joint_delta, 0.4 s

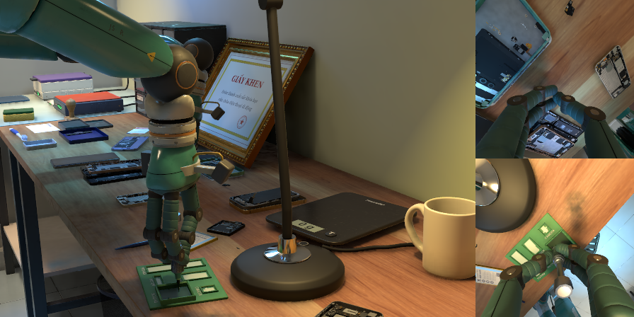R joints 90 120 -87 118 100 -62 158, 355 -495 62, 0 0 -100, -78 -62 0, 4, tips 0 -10 145, 12 10 146, -12 13 146. L joints 105 34 -73 58 -79 91 -91, 563 42 38, -28 -12 -95, -70 -65 29, 0, tips 0 6 145, 12 -4 146, -12 -3 146. Torso joints 381. Base. Camera 71 -1256 391, 43 87 -25, 90 -45 -2

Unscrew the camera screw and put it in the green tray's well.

R501498502493503497496496t500515493i500494498m500483492 Lt500498499i500502499m500502500 B500500500
